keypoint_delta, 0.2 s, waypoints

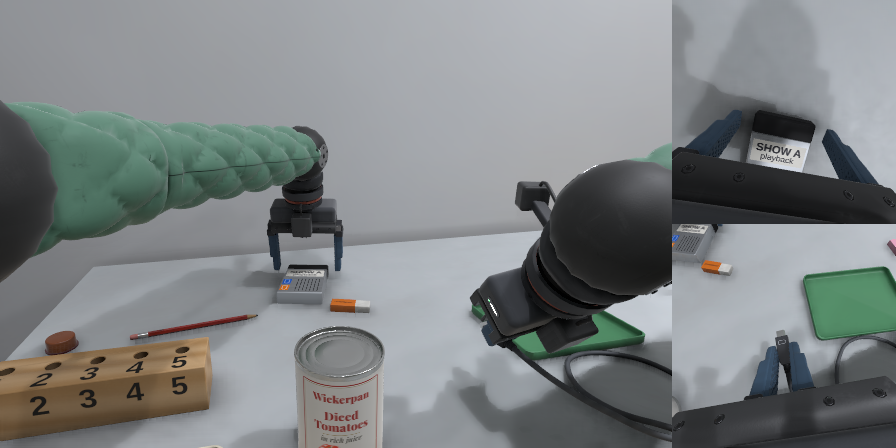R 178 232 402, -6 74 67, 96 -15 25, 15. L -56 271 720, 1 98 20, 100 0 -6, 102. Camera 1101, 0 26 96, 100 1 0

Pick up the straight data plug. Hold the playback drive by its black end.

R500500500514497503486502496 L502512499499500501499499502
